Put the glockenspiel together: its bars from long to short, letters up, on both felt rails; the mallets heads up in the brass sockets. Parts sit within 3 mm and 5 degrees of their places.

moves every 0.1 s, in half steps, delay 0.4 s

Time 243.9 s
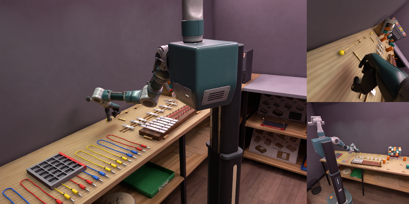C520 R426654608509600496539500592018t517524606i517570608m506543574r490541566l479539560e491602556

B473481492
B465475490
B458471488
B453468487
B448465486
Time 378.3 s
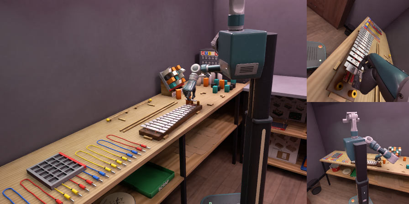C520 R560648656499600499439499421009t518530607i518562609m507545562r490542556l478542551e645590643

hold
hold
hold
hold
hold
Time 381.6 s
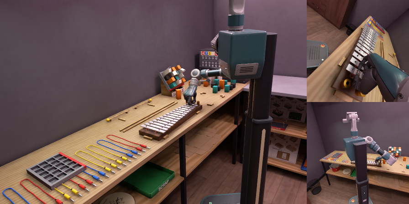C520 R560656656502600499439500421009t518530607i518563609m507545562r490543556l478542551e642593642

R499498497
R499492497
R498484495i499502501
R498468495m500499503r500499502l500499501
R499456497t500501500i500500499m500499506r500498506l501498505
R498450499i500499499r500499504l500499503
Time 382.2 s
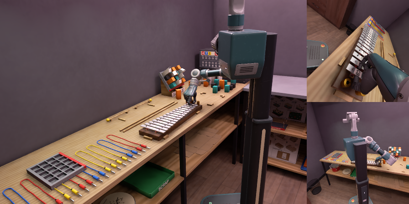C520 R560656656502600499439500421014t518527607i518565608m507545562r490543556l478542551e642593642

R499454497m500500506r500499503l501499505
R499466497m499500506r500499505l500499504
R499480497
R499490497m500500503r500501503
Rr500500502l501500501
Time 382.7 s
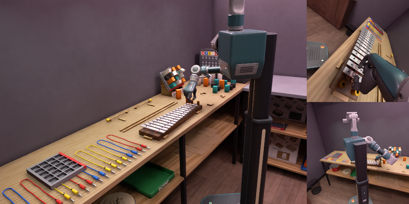C520 R560647656501600499439500421013t518528607i517566608m507544568r490541560l478541555e644590644

hold
hold
Rt500499501i500501502m500500501
Rt500493509i499509511m499500509
Rt500482516i500522516m498514534
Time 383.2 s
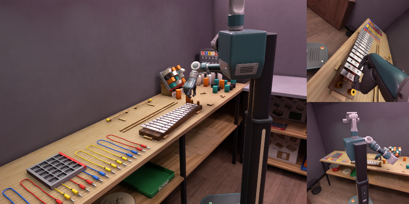C520 R560643655502600499439500421012t518528607i517566608m506544574r490540566l479539559e645589644

Rt499469514i503533512m499537546
Rt501470507i505527504m501557536
Rt499479500i506514499m501541515
Rt498491498i504504499m501524501
Rm501511500
Ri501501500
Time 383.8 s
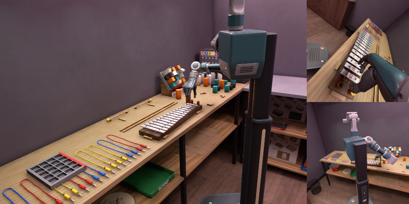C520 R560643655502600499439500421079t517497625i519602625m505580623r490540566l479539559e644589644

Rt499499500m500503500
hold
Rt500506502i500495502m500499500
R499498497t500514502i500489501m500493500
R499494497t500516501i500486501m500488500
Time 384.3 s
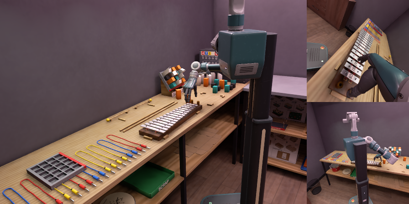C520 R560643655502600499439500421096t515488623i524606624m506606626r490540566l479539559e644589644

R501492498t500511500i500490500m500488500
R500494500t500509500i500490500m500488500
R498496499t500511500i500489500m500488500
Rt500513500i500490500m500488500
Rt500510500i500490500m500488500
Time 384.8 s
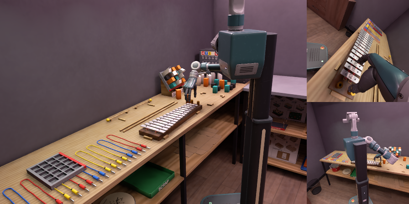C520 R560642656502600499439500421072t515505625i524590626m506593625r490540566l479539559e645589644

Rt500500499i500499500m500499500
Rt500505499i500496499m500497499r500501499l500500499
Rt500502500i500496500m500495500r499500500l500500501
Rt500503500m500495500
Rt500499500i500499500m500501500 B501501501
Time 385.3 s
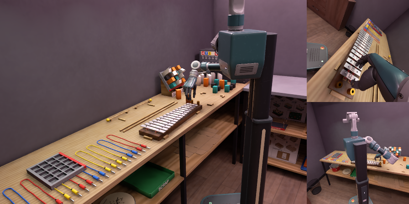C520 R560642656502600499439500421045t515517625i524577626m506578625r490540566l479539559e645589644

Rt500506499i500497499m500498499r500500499l500500499 B507508509
Rt500501500i500499500m500498500r501500500l500499500 B518520523
Rt500503500i500498500r500500499 B528532537
R491498488501500498500t500498500i500501500r500500501 B534539546
Rt500498500 B535540547
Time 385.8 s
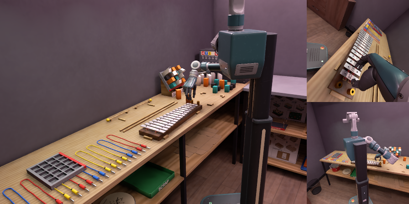C520 R559642655501600499440500420039t515521624i524573625m506575625r490540566l479539560e643589644

B531535541
B521524528
Rl500501500 B509511513
B507506509
B516511517
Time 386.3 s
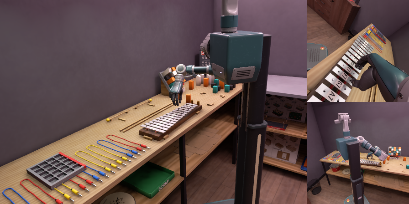C520 R528641625502600499452501412038t515521624i524573625m506573625r490540567l478538560e615589628

B529523532
B539532542
B542535545
B539531540
Rr500500499 B528522530
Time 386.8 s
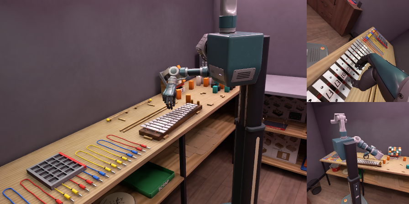C520 R517642614502600498458499409038t515520624i524573625m506573625r490540567l478539560e601589620

B514511515
hold
hold
hold
hold
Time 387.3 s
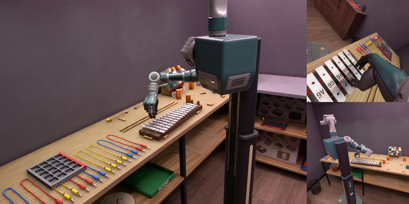C520 R492642583503600500470501404038t515520624i524573625m506573625r490540566l478539560e577589603

hold
hold
hold
R500500500
hold
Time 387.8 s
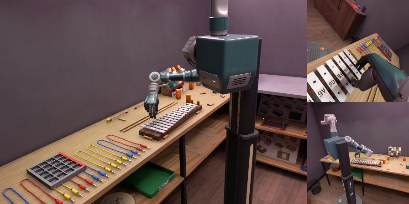C520 R494642585502600499470500405038t515520624i524573625m506573625r490540566l478539560e578589603

hold
R496496499500502500500
R491492501502506501500
R480490508504512501500
R473492511504518501500
R462496518506524502500
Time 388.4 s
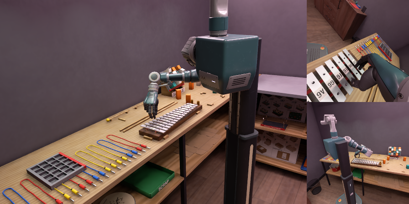C520 R494641585502600499469500405038t515520624i524573625m506573625r490540566l478539560e577589603

R452498521508530503500
R444500525509536503500
R442500526509538503500
R442502526509538503500
R442504526509538503500
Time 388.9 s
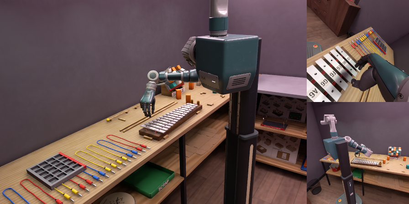C520 R486640589501600503453503412038t515520624i524573625m506573625r490540566l478539560e574590604

R441504528509538503500
R441504528509538505500
R439506527509538505500
R440506525509538503500
R442506526509538503500
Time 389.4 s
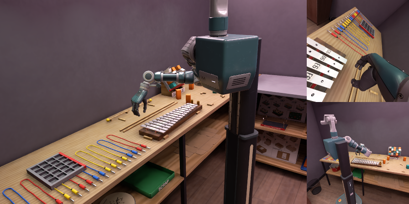C520 R470641597501599511426508434038t515520624i524573625m506573625r490540566l478539560e567593604

R442508526509538503500
R442508526509538503500
R439508527509538503500
R439508527511538504500
R440508525511538504500
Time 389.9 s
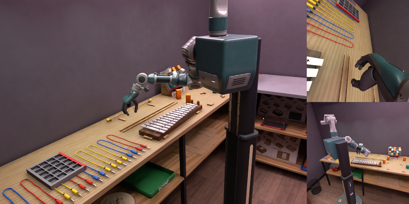C520 R454643605503598518407509464038t515520624i524573625m506573625r490540566l478539560e556597603

R442510526509538503500
R442510526509538505500
R441512528509536503500
R442512526509536503500
R442512526509538503500
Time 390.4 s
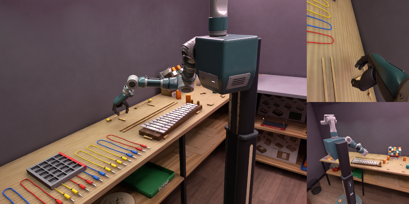C520 R439645613508597524400508498038t515520624i524573625m506573625r490540566l478539560e541601600

R444514525509538503500
R447514523509534503500
R454514522508530503500
R464514517508524503500
R473514511506518502500
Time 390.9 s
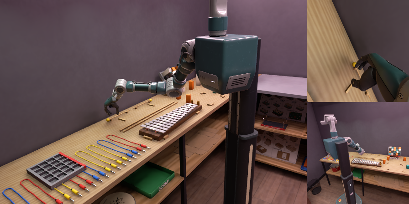C520 R423648621514595528406504533038t515520624i524573625m506573625r490540566l478539560e522603592

R483512507503512503500
R492508504501506503500
R499504502502502501500
hold
hold
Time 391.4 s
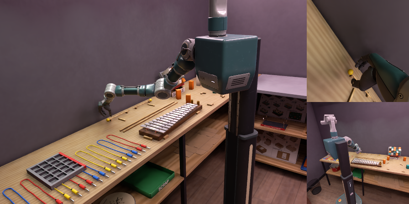C520 R413652626518594529414501551038t515520624i524573625m506573625r490540566l478539560e509602585

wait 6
R506496500
hold
hold
hold
R504504501
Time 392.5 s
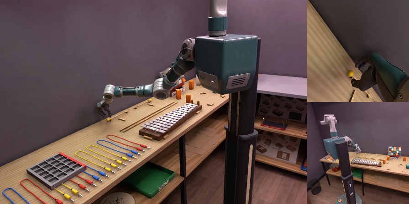C520 R413653626518594530415500552038t515520624i524573625m506573625r490540566l478539560e508602585

R503508503
R504518506
R504524508499502502500
R504528506
R503524503
R504520501500500500500
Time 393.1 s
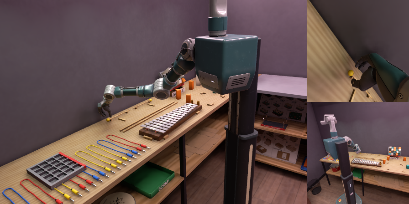C520 R413654627518594530415500552038t515520624i524573625m506573625r490540566l478539560e508602585

R504516499
R503510497
R503504497
R503500499
hold
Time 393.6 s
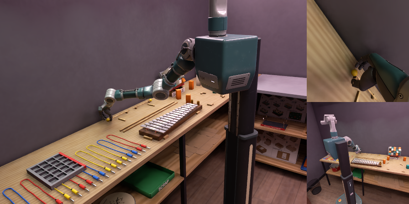C520 R414661629518594529415500553038t515520624i524573625m506573625r490540566l478539560e507602583

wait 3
R501498496
hold
R500498494
R502496494500498500500
hold
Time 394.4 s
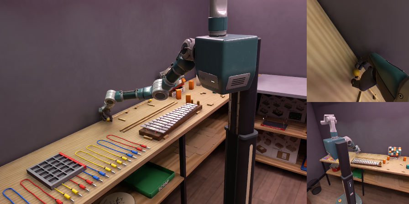C520 R414662629518594529415500553038t515520624i524573625m506573625r490540566l478539560e506602583

hold
hold
hold
hold
Rt500504500i500496500m500495500
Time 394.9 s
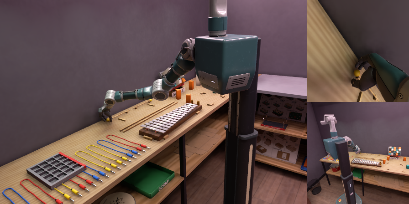C520 R413662628518594529415500552038t515520624i523573625m506573625r490540566l478539560e506602583

hold
R503496499t500504500i500496500m500495500
Rt500503500i500496500m500495500
Rt500503500i500496500m500495500
Rt500503500i500496500m500495500
Rt500503500i500496500m500495500
Rt500503500i500496500m500495500
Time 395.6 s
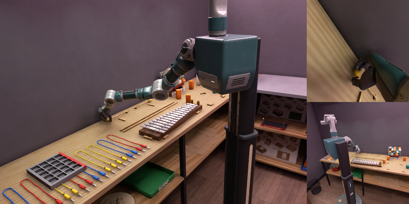C520 R413662628518594529415500552028t515525624i523568625m506566625r490540566l478539560e506602583

Rt500504500i500496500m500500499
Rt500499500i500496500m500501499
Rt500501500i500499500m500498499
Rt500506499i500498499m500495499l501500499
Rt500509498i499497499m500494499r500500497l501500497
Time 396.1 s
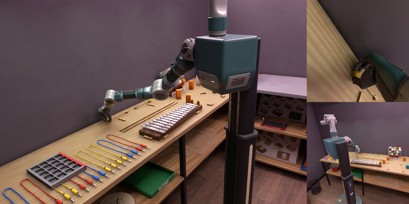C520 R413662628518594529415500552019t515528624i524562625m506562626r490540566l478539560e506602583

Ri499496499
Rm500494498r500500497l501500497
Rr500500497
Rl500500498
Rt501508498r500500497l500500498
hold
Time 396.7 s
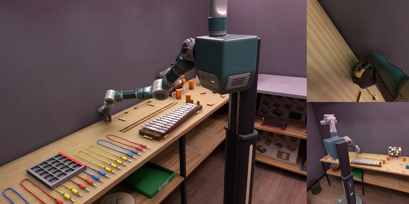C520 R413662628518594529415500552017t515529624i523561626m506561626r490540563l479539557e506602583

Rr500501497l500501498
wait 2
R503492497r500501499l500501498
R507482498
R521470506499504504500
R540460512495508509500r499502499
R560450522491512514500
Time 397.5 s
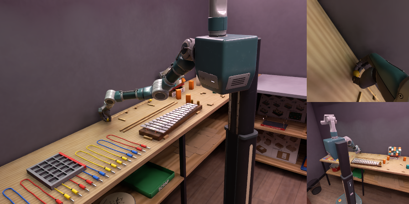C520 R413662628518594529415500552017t515529624i523561626m507561626r490540558l478541553e506602583

R577446528489514517500
R590442532488516521500
R598442535486518522500t500509498
R599442538486518522500
R600444536486518522500
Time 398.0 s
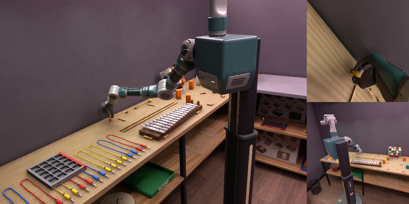C520 R422653631512596524418496557017t516529624i523561625m507561626r490543556l478541551e521605590

R602444537486518522500
R602446537486518522500
R602448537486518522500
R600450534486518522500
R600450534485520524500
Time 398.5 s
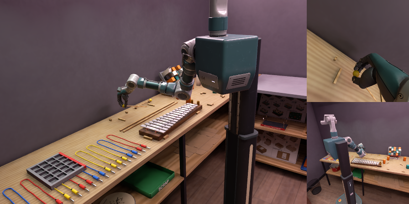C520 R446638639494599511429488570017t516529624i523561625m507560626r490543556l478541551e548609592

R600450534485520524500
R602452535486518522500
R600452534486518522500
R600452534485518524500
R601454532485518524500
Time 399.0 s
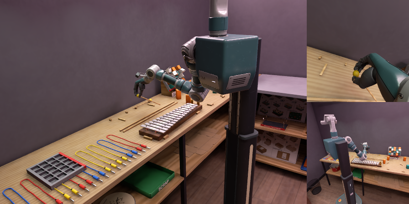C520 R472625648474596500445485582017t516529624i523561625m507560626r490543556l478541551e566611586

R601454532487518525500i500497499m499494497
R601454532487520525500
R601456532485520524500
R601458532485518524500
R601460532485518524500
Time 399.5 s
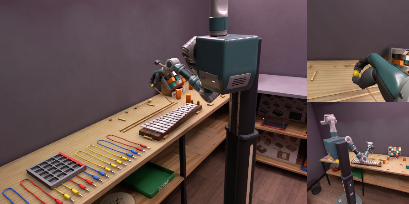C520 R497612657453588493463487592017t516529624i523561625m507560626r490543556l478541551e579610580

R603462533485518524500
R603462533485520524500
R601464532485520524500
R594472529486518522500
R582480525488516521500
